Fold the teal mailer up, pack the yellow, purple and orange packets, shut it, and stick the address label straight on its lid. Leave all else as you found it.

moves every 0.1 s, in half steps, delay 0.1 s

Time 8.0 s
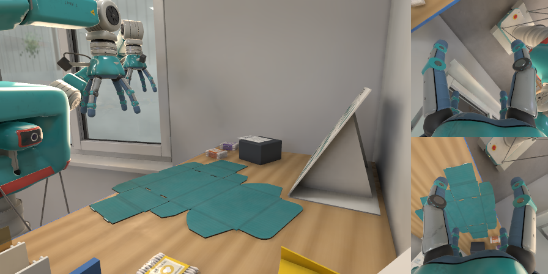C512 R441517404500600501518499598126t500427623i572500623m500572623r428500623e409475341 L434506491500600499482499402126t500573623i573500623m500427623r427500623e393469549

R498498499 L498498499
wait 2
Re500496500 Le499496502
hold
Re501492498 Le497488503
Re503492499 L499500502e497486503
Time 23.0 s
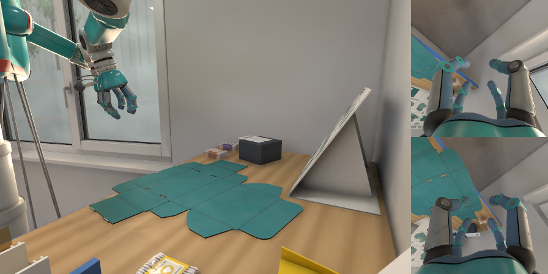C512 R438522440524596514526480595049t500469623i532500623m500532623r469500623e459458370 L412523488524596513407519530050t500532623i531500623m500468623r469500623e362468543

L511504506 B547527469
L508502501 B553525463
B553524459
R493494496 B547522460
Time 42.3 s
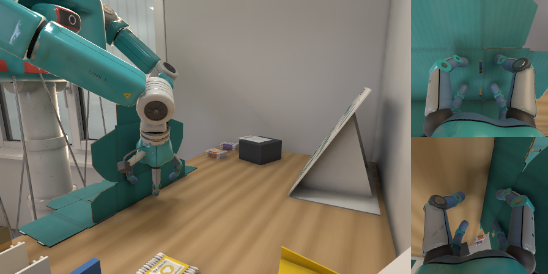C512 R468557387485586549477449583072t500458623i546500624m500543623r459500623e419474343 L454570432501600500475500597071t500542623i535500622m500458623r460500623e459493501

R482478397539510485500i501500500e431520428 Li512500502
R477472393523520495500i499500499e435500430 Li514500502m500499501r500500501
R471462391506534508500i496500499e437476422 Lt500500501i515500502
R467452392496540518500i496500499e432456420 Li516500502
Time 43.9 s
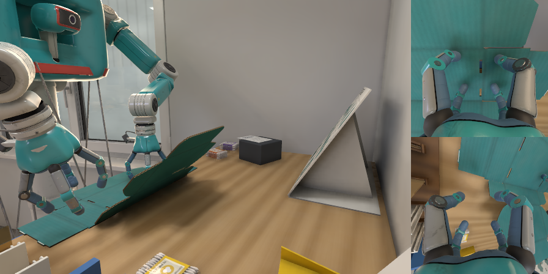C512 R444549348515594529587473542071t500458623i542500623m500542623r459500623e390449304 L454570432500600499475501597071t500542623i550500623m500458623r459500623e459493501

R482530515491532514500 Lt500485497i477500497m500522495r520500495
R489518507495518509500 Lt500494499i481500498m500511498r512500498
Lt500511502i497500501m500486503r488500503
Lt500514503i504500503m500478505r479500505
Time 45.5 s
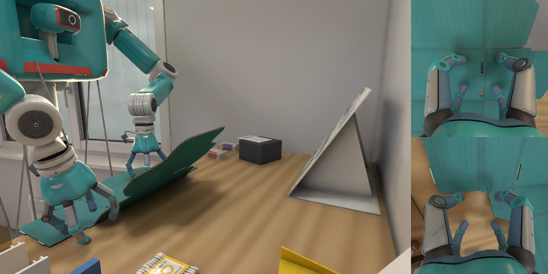C512 R445566357516595527595478522071t500458623i542500623m500542623r459500623e398462312 L454570431500600500475500597074t500546624i540500623m500458623r453500623e459493500

R465498541 Lt500498499i514500501m500499500
R443498538 Lt500497500m500497501r498500501
R437498538 Lt500497500r498500501
R444498540 Lt500498500r498500501
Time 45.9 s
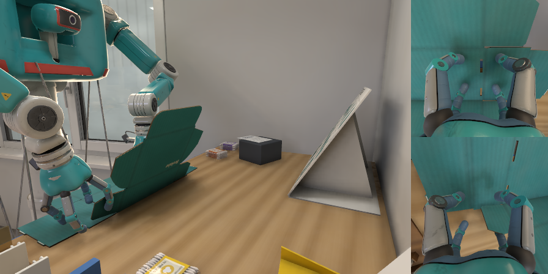C512 R437566365515595527595478522072t500458623i542500623m500543623r459500623e396464312 L454570432500600500475500597072t500544624i543500623m500459623r455500623e459493500

R468498546 Lt500497499m500499500r499500500
R492498550497500501500m500498500
R511500548487498508500m500498500 Lr500500501
R525502540476498515500 Li512500502m500498500
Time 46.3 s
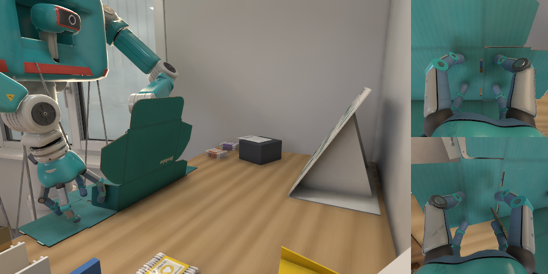C512 R432566375515596525595480522071t500458623i542500623m500542623r459500623e394469312 L454570432500600499475501597069t500542623i543500623m500459623r455500623e459493501

R533506526466498520500e586504571 Lt500501500r501500501
R534510513461500523500 Lm500499500r501500501
R521516505474500515500 Lr501500500
R508522501 Lr502500500
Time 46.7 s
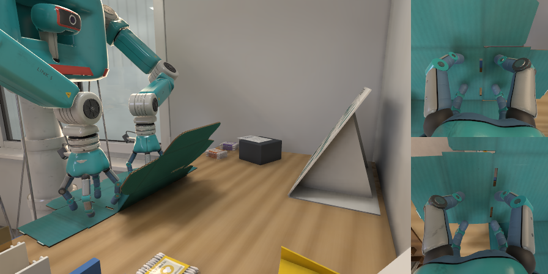C512 R437568379501600502597499525069t500458623i542500623m500541623r459500623e409471325 L455570432500600499475501597071t500542623i543500623m500458623r456500623e459493501

R501522496 Li510500501
R501514498m500502501 Lr502500501
R501514498m500502501r499500501 Lr503500501
hold
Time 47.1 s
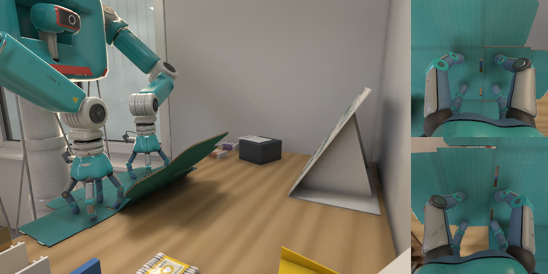C512 R438570379501600500597499525069t500458623i542500623m500540623r459500622e410473329 L454570432499600499475501597071t500542623i543500623m500458623r456500623e459493501

Rm500503501
Lr504500500
L496516507i510500501
Rm500504501 L494508504r505500500
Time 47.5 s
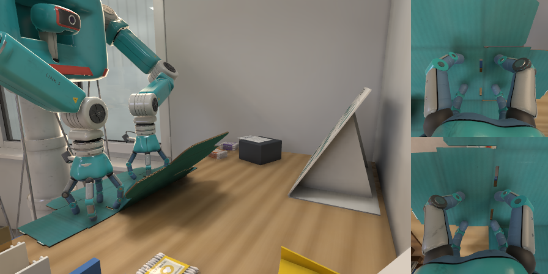C512 R438570379501600500597499525069t500458623i542500623m500540623r459500622e410473329 L455570432500600499475501597071t500542623i543500623m500458623r456500623e459493501

Rr498500502 L497498508500500500500i509500501
R501514498499500502500t500499500 L507482517492500504500
Rm500505501 L527468526485500508500i504500501r501500500
Ri499500501 L555468544479500512500i494500500r498500500
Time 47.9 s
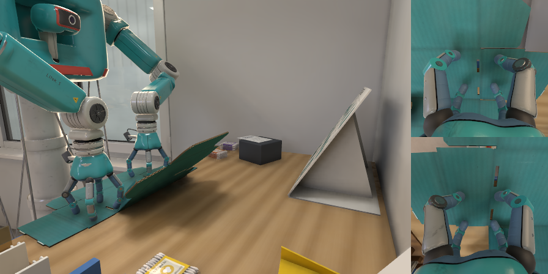C512 R438570379501600500597499525069t500458623i542500623m500540623r459500623e411473329 L455568434497600495475504597071t500542623i551500624m500458623r460500623e459493504

L576478557476500515500i491500499
Rt500501500m500506501 L590492560478500514500
Rr497500502 L596502553482500509500
L594506534487500508500
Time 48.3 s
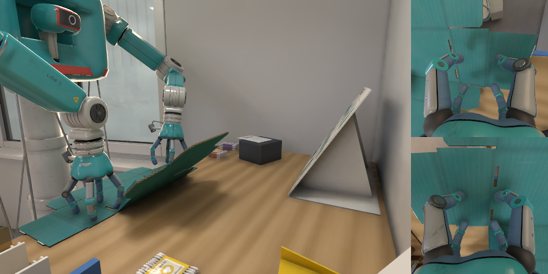C512 R438570379501600500597499525070t500458623i542500623m500541623r459500623e411473329 L471564445488597480474517595071t500542623i544500623m500458623r459500623e463487521

Rm500507501 L587506510489500507500i499500500
L582502481
L568500462
Rm500507501 L534500448
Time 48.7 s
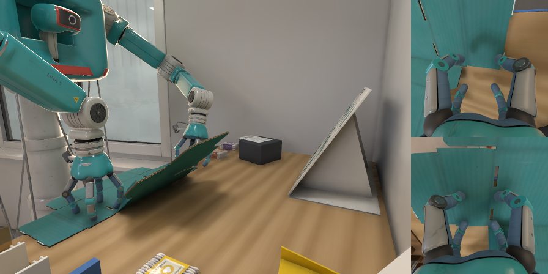C512 R438570379501600500597499525070t500458623i542500623m500541623r458500623e411473329 L489565446484595473473522594071t500542623i543500623m500458623r458500623e464485519

L501500448
L475500462
Rm500508501r496500501 L459500484
L445500507e497502535
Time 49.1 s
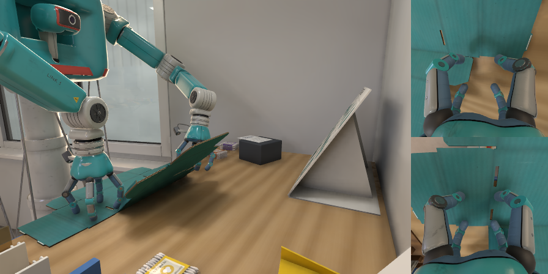C512 R438570379501600500597499525070t500458623i542500623m500541623r458500623e411473329 L488566436485595473473522594071t500542623i542500623m500458623r458500623e465486509

L435500523
L429500529m500501500
Ri500500501m500509501 L429500523m500502500
L435500499
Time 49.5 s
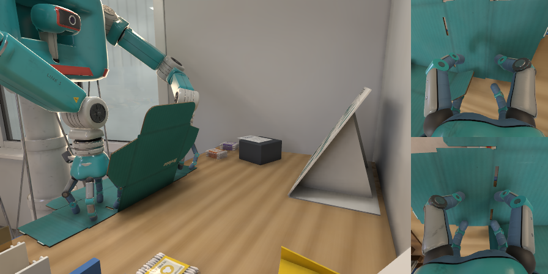C512 R438570379501600500597499525070t500458623i542500623m500541623r458500623e411473329 L475566441485595473473522594073t500542623i542500623m500456623r458500623e464487518

L444500477504502499500
L465502459521502488500m500502500
Rr496500501 L487502449537500479500
L504502457537500479500
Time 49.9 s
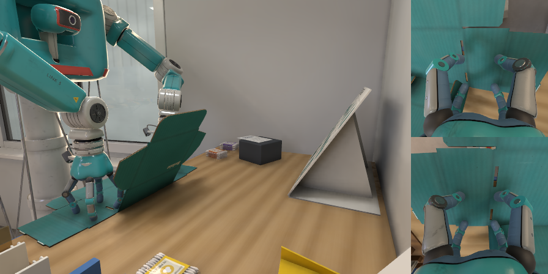C512 R438570379501600500597499525070t500458623i542500623m500541623r458500623e411473329 L465566436490598483474514596070t500542623i542500623m500459623r458500623e462489515

L509502473527500484500
Rm500509500 L503494499510500489500
L492486523494500494500m500499501
L478480546482500496500m500498501
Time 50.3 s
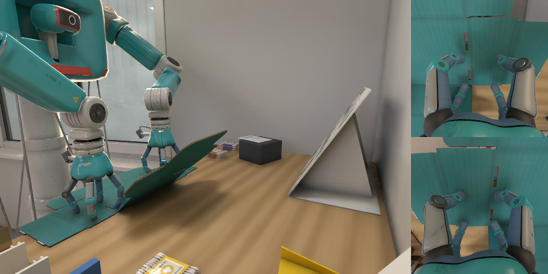C512 R438570379501600500597499525071t500458623i542500623m500542623r458500623e411473329 L465566433501600497475503597069t500542623i542500623m500460623r458500623e463488502

L461478559477500492500
Ri501500500 L440484566479500487500m500499500
L421492566483500482500
Rm500506501 L409494564486500478500e452522579
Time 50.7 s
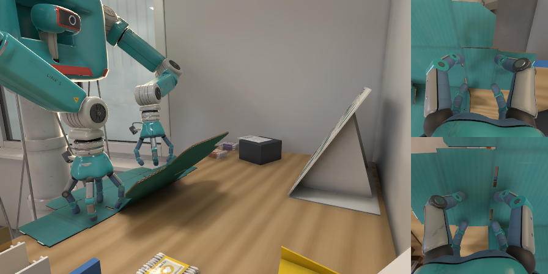C512 R438570380501600500597499525072t500458623i542500623m500544623r458500623e411473329 L456562446509598483476519595071t500542623i542500623m500458624r458500623e461489521

Rr496500502 L404498565487498477500e442528573
L414510562483498475500
Ri502500501m500505501 L428528556481498475500
L442562552478500472500
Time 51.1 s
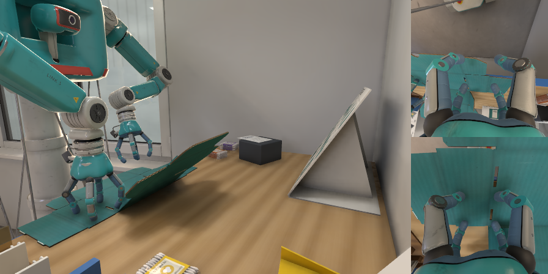C512 R438570380501600500597499525072t500458623i542500623m500544623r458500623e411473329 L437564459526592472479534592071t500542623i542500623m500458624r458500623e448495538

Rm500504501 L454590548478500472500e406532547
L470596532482500477500e427530518
L492590512488502485500
L513578498494502492500
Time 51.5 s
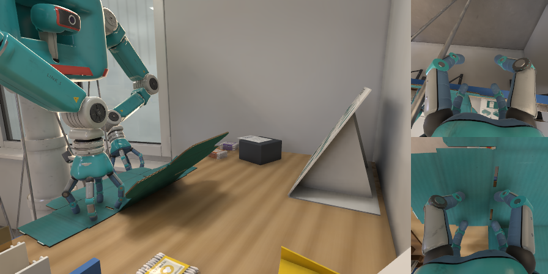C512 R438570380501600499597499525072t500458623i542500623m500544623r458500623e411473329 L429582467543581460486549586071t500542623i542500623m500458624r458500623e430502547

Rm500503501 L527560490499500497500
Rr495500501 L535534482
L540510475
Rm500502500 L533500477
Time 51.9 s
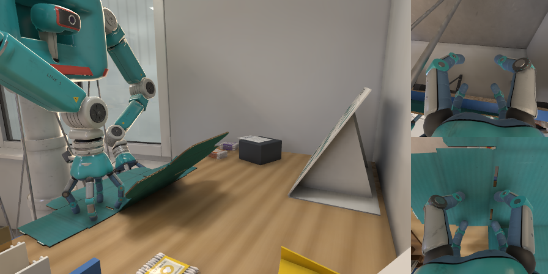C512 R438570380501600499597499525072t500458623i542500623m500544623r458500623e411473329 L434593465544580459487551585071t500542623i542500623m500458624r458500623e427506542

Ri503500501 L523498482
L512498489
Rm500501500 L506498496
hold
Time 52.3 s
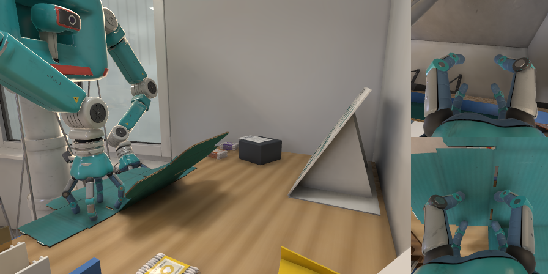C512 R438570380501600500597499525072t500458623i542500623m500544623r458500623e411473329 L438593462544580459487551585071t500542623i542500623m500458624r458500623e429506540

hold
Rm500500501
hold
L503500499
Rm500499501
Ri504500501r495500501
Rm500499500
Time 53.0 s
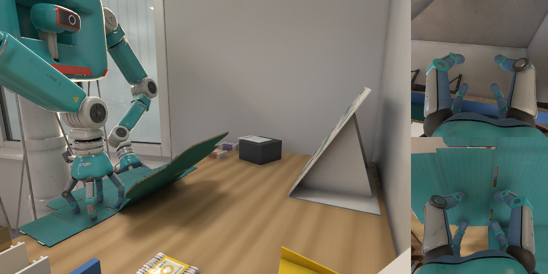C512 R438570380501600500597499525072t500458623i542500623m500544623r458500623e411473329 L438593462544580459487551585071t500542623i542500623m500458624r458500623e430506539

Rm500498500
hold
L505494497
L509486497e517492499
Rm500497500 L516474508503500505500
L521462524503502509500
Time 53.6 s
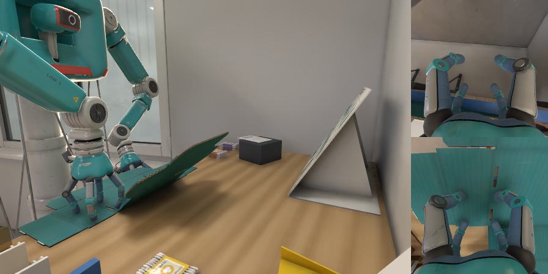C512 R438570380501600500597499525072t500458623i542500623m500544623r458500623e411473329 L440591461544580459487551585071t500542623i542500623m500458624r458500623e431506539

L521450526506502515500
Rm500496500 L512442515509502518500m500500499
Ri505500501 L507436498510502520500
L504436489509502522500
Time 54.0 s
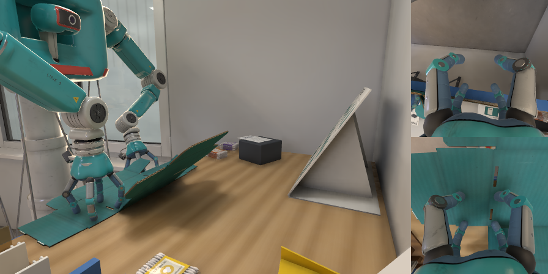C512 R438570380501600500597499525072t500458623i542500623m500543623r458500623e410473329 L442581466534586463483545588070t500542623i542500623m500459623r458500623e440497545

L500436481511502523500e562460479
Rm500496500 L496440473515502526500
L489448463518502529500m500498500
L486458455518502529500
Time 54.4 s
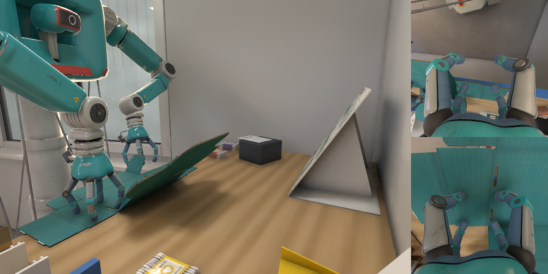C512 R438570379501600500597499525071t500458623i542500623m500542623r458500623e411473329 L442568462517594470477533592070t500542623i542500623m500459623r458500623e453489541

L481470449519504525500
L477482444518502521500m500498500
L473498442519500513500m500498500
L473516449522500503500
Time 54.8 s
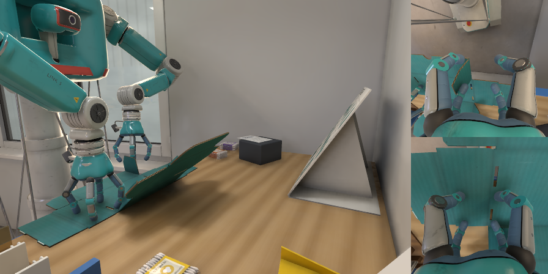C512 R438570379501600500597499525071t500458623i542500623m500542623r458500623e411473329 L436563451500599483474517595070t500542623i542500623m500459623r458500623e461487527

L478524459523500495500
L485524474517500493500m500497501
Rm500497501 L494516487510500495500
L499508496505500497500
